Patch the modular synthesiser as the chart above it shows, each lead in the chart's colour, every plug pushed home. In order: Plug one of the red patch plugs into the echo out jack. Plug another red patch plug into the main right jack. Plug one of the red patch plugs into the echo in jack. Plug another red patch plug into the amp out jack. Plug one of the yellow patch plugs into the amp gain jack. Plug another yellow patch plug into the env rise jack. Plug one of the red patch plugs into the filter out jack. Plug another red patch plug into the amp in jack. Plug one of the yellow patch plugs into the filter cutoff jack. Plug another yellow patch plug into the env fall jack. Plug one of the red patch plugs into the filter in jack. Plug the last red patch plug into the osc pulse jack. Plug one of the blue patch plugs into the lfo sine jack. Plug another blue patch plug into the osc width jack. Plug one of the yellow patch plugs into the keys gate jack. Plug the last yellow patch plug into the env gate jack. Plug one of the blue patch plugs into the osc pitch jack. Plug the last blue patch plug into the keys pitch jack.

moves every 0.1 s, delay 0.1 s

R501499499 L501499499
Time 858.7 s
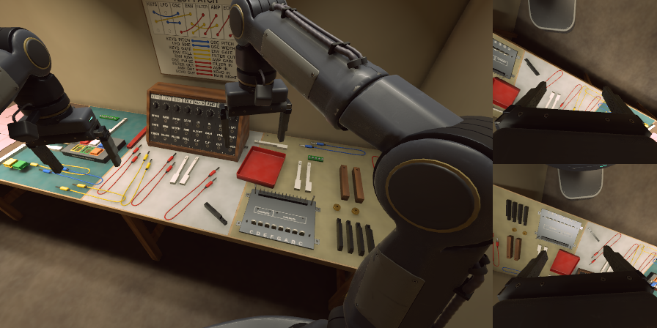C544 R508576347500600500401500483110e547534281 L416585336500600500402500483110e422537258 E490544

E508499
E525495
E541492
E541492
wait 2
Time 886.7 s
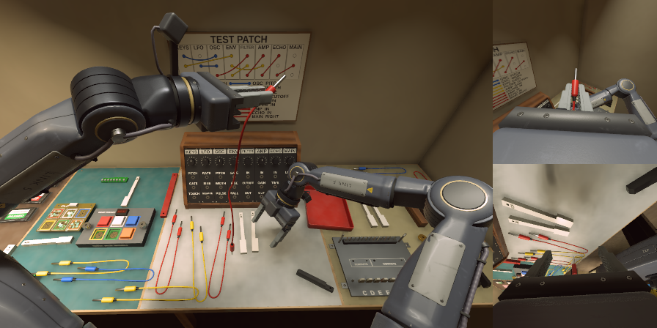C542 R516656341455585473552500414091e601581311 L512540340583518553554500416012e397564286 E500542

hold
hold
hold
hold
hold
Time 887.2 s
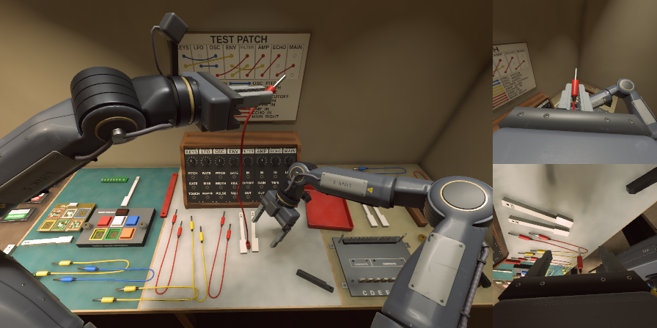C542 R516656341455585473552500414091e601581311 L512540340583518553554500416012e397564286 E500542

hold
hold
hold
R498500498
R488500492
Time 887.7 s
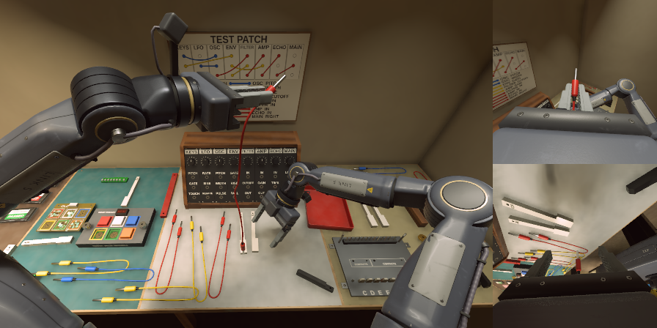C542 R516656341455585473552500414091e601581311 L512540340583518553554500416012e397564286 E500542

R476500484
R468500479
R467500479500500501480
R473500483
R482499488500500500460
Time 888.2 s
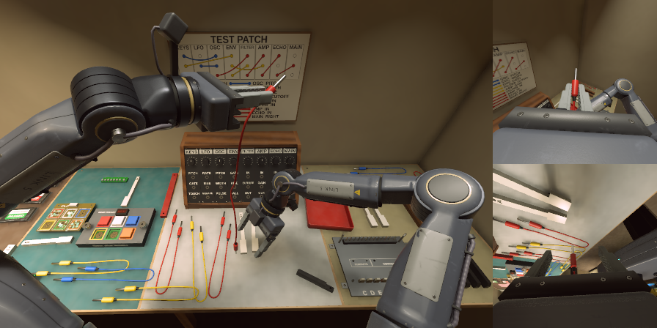C542 R503656333454585473552500415091e595580314 L512540340583518553554500416012e397564286 E500542

R487499491500500500460
R490499492500500500460
R491500493500500500460
R492499495500500500460
R494499496500500500465
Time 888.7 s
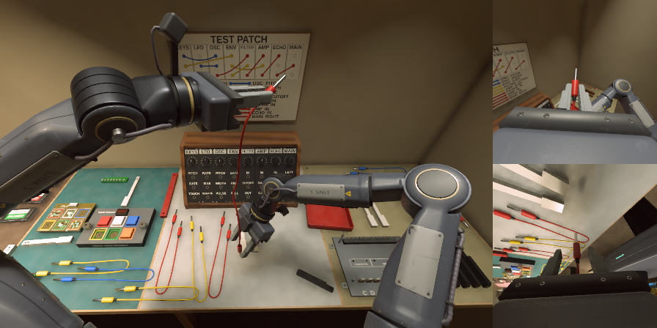C542 R496656329455585472552500415051e590578316 L512540340583518553554500416012e397564286 E500542

R496499496
hold
hold
hold
hold
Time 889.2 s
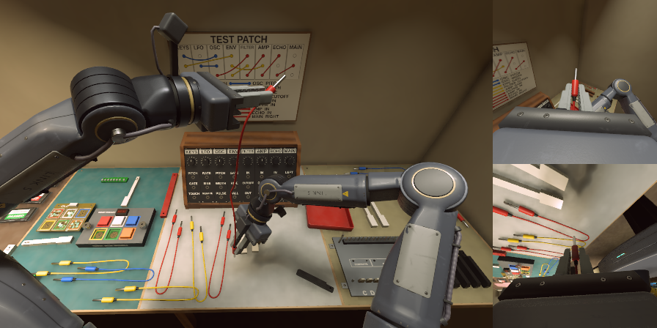C542 R495656328455585472552500415016e589578317 L512540340583518553554500416012e397564286 E500542

hold
hold
hold
hold
hold
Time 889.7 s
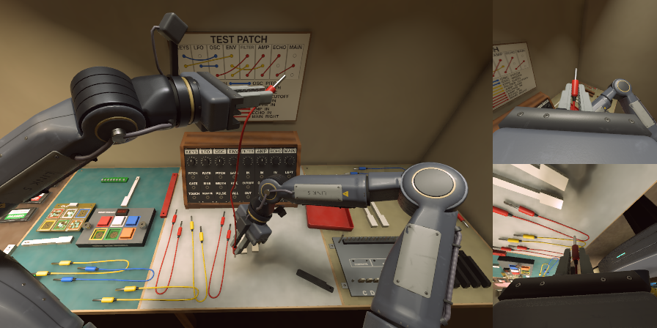C542 R495656328455585472552500415016e589578317 L512540340583518553554500416012e397564286 E500542

hold
hold
hold
hold
R500500499500500500484
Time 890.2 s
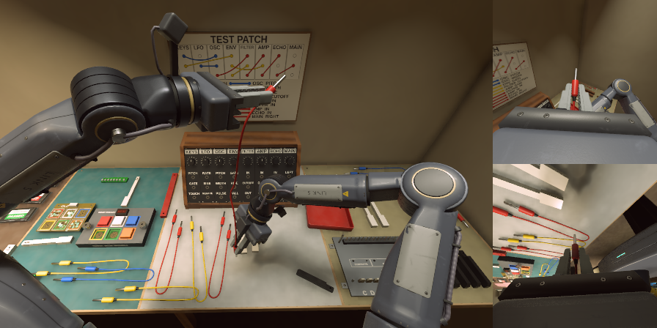C542 R495656328455585472552500415016e589578317 L512540340583518553554500416012e397564286 E500542

hold
hold
R500499499
hold
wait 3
R506498506502496497500
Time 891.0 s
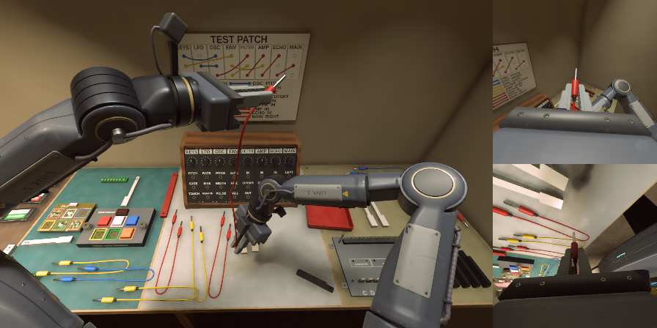C542 R495656328455585472552500415012e589578317 L512540340583518553554500416012e397564286 E500542

R512497513505492494500 L500502499499499501500
R516495518507489491500 L496514501498496503500
R518495520508487490500 L493527503496492506500
R519495520509486490500 L489538505493488509500
R521496520509486490500 L488544506491487511500
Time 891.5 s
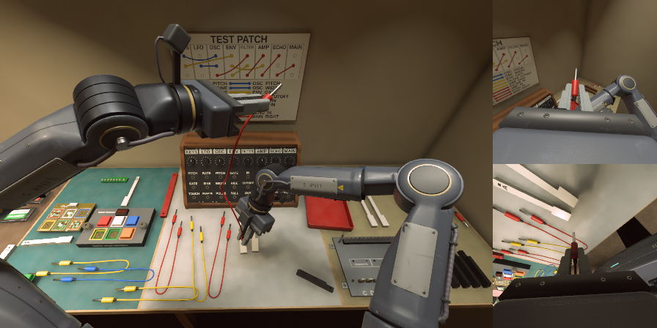C542 R501655335468591474564500423012e585576317 L510546340579523557558500419012e396562282 E500542

R521496521510487491500 L488546507491486510500
R521497521510487491500 L487546507491486510500
R522496520510486492500 L487546506490486510500
R523496520511486492500 L487547507489486509500e520478482
R523497520511487493500 L488547507489486508500
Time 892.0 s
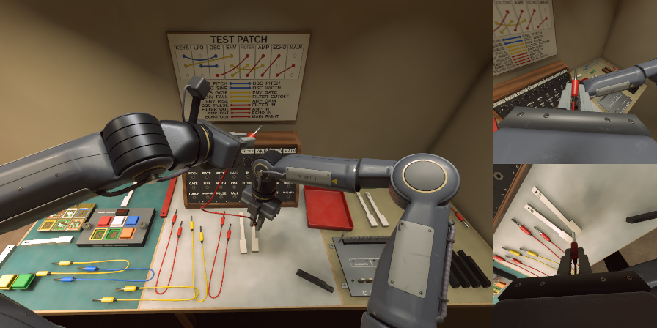C542 R512653347489598485581500441012e582572316 L504570345557546568577500436012e400553271 E500542

R523497520512487493500 L488547506488486508500
R524497521512486494500 L487547506488486507500
R524497520512486495500 L487545506488486506500
R524498521512487496500 L487546506488486506500
R525498521513487496500 L487547507487486506500
